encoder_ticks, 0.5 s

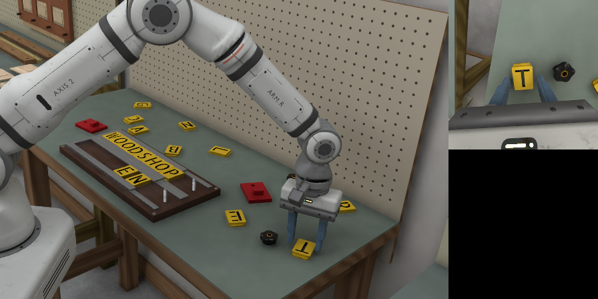R joints 78 44 90 0 46 121, 183 -587 26, 0 -1 -100, 33 95 -1, 48. Torso joints 499. Base. Camera -721 -470 651, 90 6 -43, 9 -99 6
2937,2551,3070,2048,2566,3424,48,499,0,0,2048

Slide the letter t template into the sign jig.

2937,2563,3071,2048,2554,3425,29,499,0,0,2048
